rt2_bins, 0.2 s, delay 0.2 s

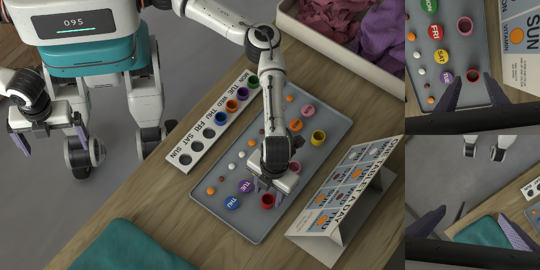R 465 -57 282, 0 0 -100, 0 100 0, 128. L 558 457 62, 0 0 -100, 70 71 0, 54. Base. Camera 1179 257 1562, -48 3 -88, 11 99 -3

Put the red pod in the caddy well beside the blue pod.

0 128 128 128 128 128 128 0 128 128 118 128 128 128 148 128 128 128
